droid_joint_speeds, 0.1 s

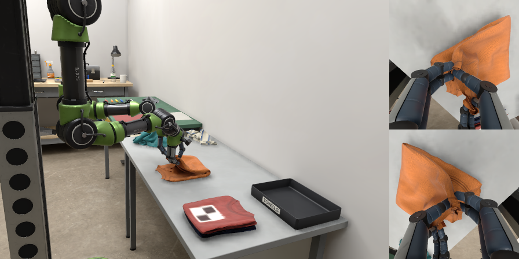R joints -19 -8 103 14 -47 163, 480 -54 883, 13 10 -99, -84 -52 -16, 0, tips 0 -9 143, 12 8 144, -12 8 145. L joints -19 -8 103 14 -47 162, 481 58 881, 13 -9 -99, 84 -52 16, 0, tips 0 6 143, 12 -8 145, -12 -7 145. Torso joints 733. Base. Camera 31 -1201 1372, 40 88 -27, 91 -40 5

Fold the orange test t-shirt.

[-0.04, -0.03, -0.20, -0.03, 0.12, 0.08, 1.00, 0.000, 0.000, 0.000, 0.000, 0.000, 0.000, 0.000, 0.000, 0.000, -0.10, -0.02, -0.20, -0.17, 0.09, 0.20, 1.00, 0.000, 0.000, 0.000, 0.000, 0.000, 0.000, 0.000, 0.000, 0.000, 0.000, 0.000, 0.000, 0.00]
